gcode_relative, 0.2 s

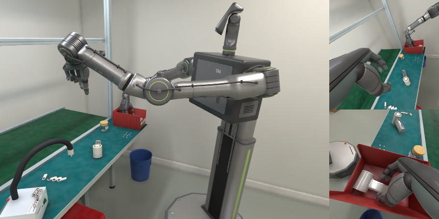R 306 -722 67, -43 7 -90, 73 61 -31, 46, tips 18 24 148, 28 88 150, 7 88 149, -12 49 77, -26 47 69. L 717 -166 479, -15 -18 -97, -1 98 -18, 42, tips 18 -26 147, 28 -86 149, 8 -86 149, -12 -48 78, -25 -47 71. Camera 829 779 731, -45 -82 -35, -88 46 7

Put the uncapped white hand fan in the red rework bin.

T1 G91 G1 X0.3 Y-0.1 Z41.4 A0.0 B0.0 C0.0 S46.0
T1 M100 (ring) 0.0 -1.0 1.5
T1 M100 (little) 0.8 -1.1 0.4
T2 G91 G1 X0.0 Y0.0 Z0.0 A0.0 B0.0 C0.0 S42.3
